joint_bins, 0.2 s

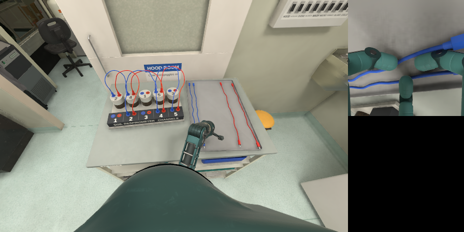R joints 28 5 114 -21 -71 -135, 450 -224 872, 32 -5 -95, -33 93 -16, 25, tips 0 -21 137, 18 10 136, -18 10 137. Torso joints 686. Base. Head -8 54. Camera 102 -10 1570, 58 -8 -81, -14 -99 0

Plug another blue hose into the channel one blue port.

134 132 125 133 129 122 43 128 128 128 128 128 128 128 128 128 128 128 128 128 128 128
